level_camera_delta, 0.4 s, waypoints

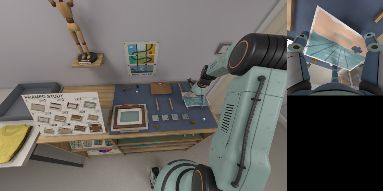R 371 651 468, -1 100 0, 100 1 7, 142, tips 0 -77 148, 70 39 147, -70 39 147. Base. Camera 737, 0 79 61, 100 0 0

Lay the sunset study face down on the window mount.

R500494500500500500485t500504501i488497504m511495503 B500500500
